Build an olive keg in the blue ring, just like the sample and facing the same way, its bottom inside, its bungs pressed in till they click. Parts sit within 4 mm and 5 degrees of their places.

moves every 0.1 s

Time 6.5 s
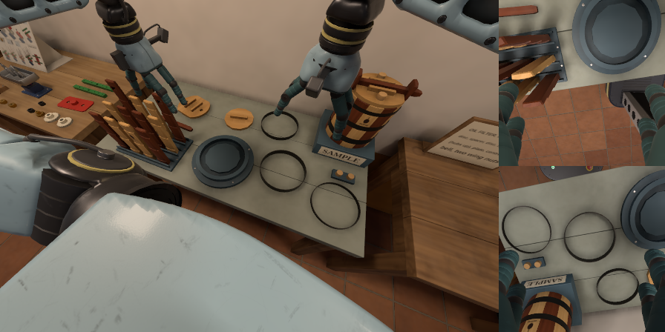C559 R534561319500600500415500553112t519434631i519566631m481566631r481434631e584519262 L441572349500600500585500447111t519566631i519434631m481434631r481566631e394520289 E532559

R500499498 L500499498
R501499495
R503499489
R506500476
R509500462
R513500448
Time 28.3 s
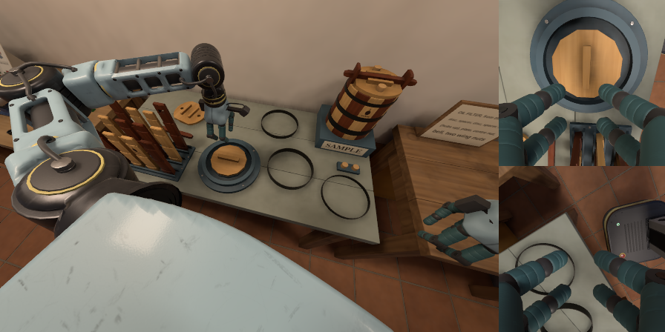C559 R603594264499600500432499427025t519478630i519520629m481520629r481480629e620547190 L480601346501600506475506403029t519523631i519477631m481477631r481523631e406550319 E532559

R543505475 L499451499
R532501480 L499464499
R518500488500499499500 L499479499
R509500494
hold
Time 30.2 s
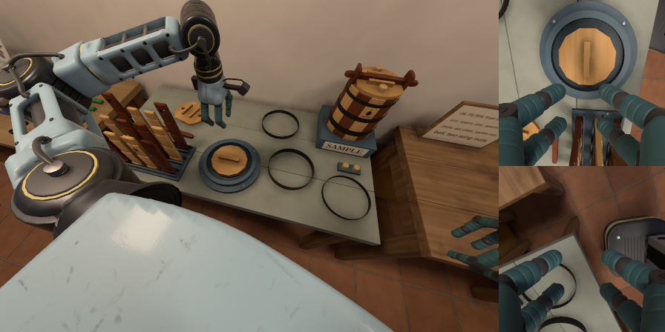C559 R615596258500600500436500423035t519474631i519526631m481526631r481474631e617547182 L479587346500600506475506403029t519523631i519477631m481477631r481523631e407548321 E532559

B508510541
B510514553
B512517564
B513519572
B514520577
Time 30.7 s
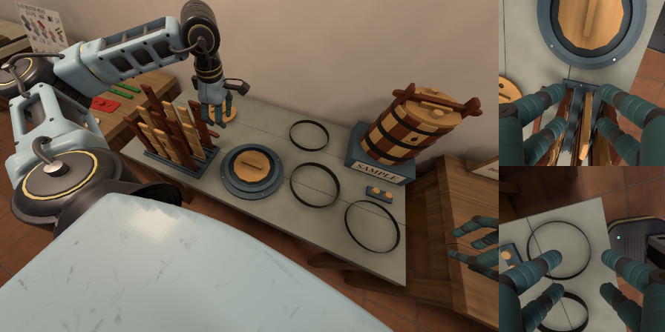C559 R615596258500600500436499423035t519474631i519526631m481526631r481474631e617547182 L479587346500600506475506403029t519523631i519477631m481477631r481523631e407548321 E532559

B514521579
B514521578
B513519575
B512518569
B510515560
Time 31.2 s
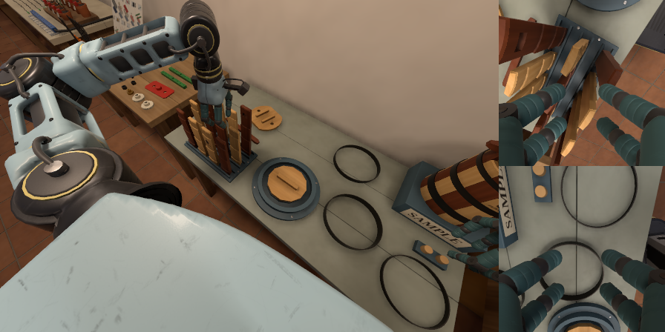C559 R615595257500600499436499423035t519474631i519526631m481526631r481474631e617547181 L479588346501600506475506403029t519523631i519477631m481477631r481523631e407548320 E532559

B509513548
B507509535
L501499498 B504505520
hold
R501500497501500500500
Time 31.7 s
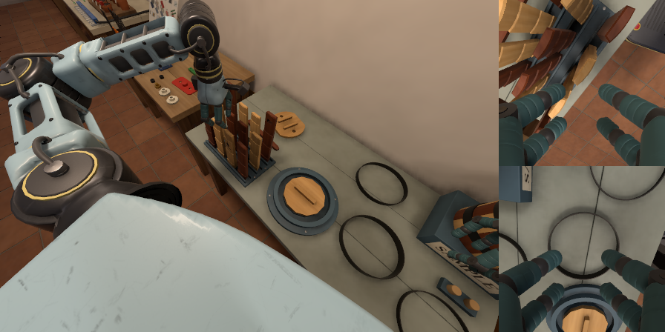C559 R615595257500600499436499423035t519474631i519526631m481526631r481474631e618547181 L479588346501600506475506403029t519523631i519477631m481477631r481523631e408548320 E532559

hold
hold
hold
hold
hold
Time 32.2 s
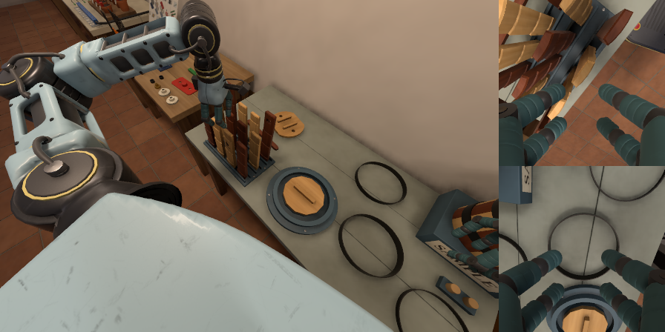C559 R615595258500600500436500423035t519474631i519526631m481526631r481474631e617547181 L479588346501600506475506403029t519523631i519477631m481477631r481523631e408548321 E532559

hold
L504498499500502500500t500498500i500502500m500502500r500498500
L510497501500505500500t500495498i500507498m500507498r500493498
L521495503499510500500t500499500i500501500m500501500r500499500
L533493505499514500500
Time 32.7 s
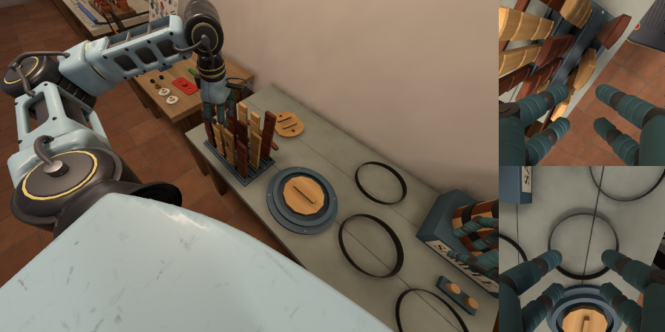C559 R615595258500600500436500423035t519474631i519526631m481526631r481474631e617547182 L482587347501600506471506404022t519520630i519481630m481481630r481519630e410548323 E532559

L546491507498520500500i500498501m500498501r500502501
L557490509498524500500
L563491510498528501500
L565493510498528501500
L560495508498527501500
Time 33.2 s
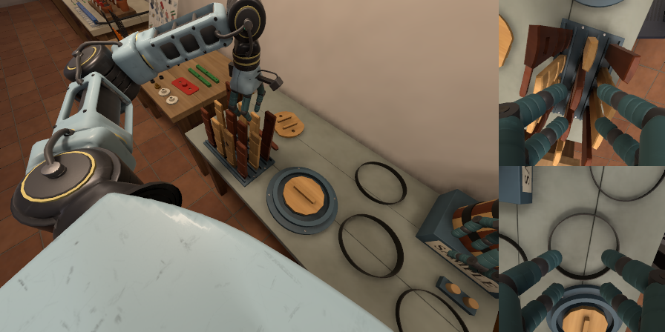C559 R615595258500600500436500423035t519474631i519526631m481526631r481474631e617547181 L503584350501600502443502418026t519521631i519479631m481479631r481521631e430549334 E532559

L553497507498523500500e553493514
Re500500501 L540499505499518500500e539490508
L527499503500512500500e526490504
L514500502e516492502
hold
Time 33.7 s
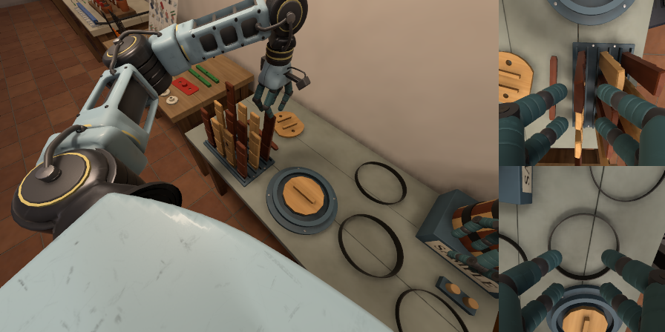C559 R615596258500600500436500423035t519474631i519526631m481526631r481474631e617547181 L518583352500600500426499433026t519521631i519479631m481479631r481521631e445547338 E532559

L501500500
hold
hold
hold
L498506501500501500500
L497512501
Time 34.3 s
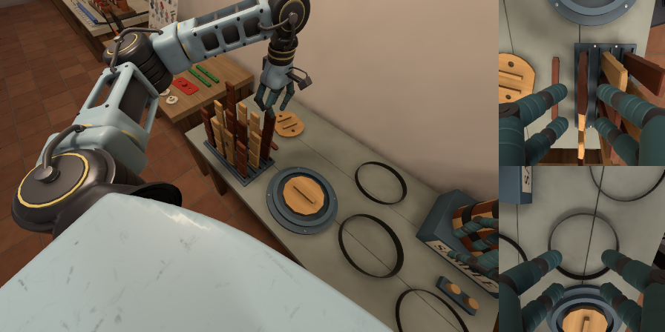C559 R615595258500600500436500423035t519474631i519526631m481526631r481474631e617547181 L519583352500600500425500434026t519521631i519479631m481479631r481521631e446546338 E532559

L497519501
L497521501t500494500i500506500m500506500r500494500
L498520500500500499500t500495499i500505499m500505499r500495499
L498516500t500484494i500523490m500524490r500477490
L498510499t500495500i500505500m500505500r500495500
